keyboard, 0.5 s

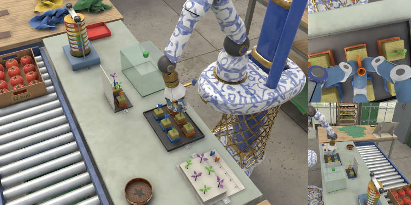R 115 1011 996, 25 97 -1, -23 5 -97, 3, tips 0 -10 146, 12 5 147, -4 3 144. Base. Camera 1105, 0 70 72, 100 0 0

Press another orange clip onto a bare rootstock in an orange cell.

> f4 x3
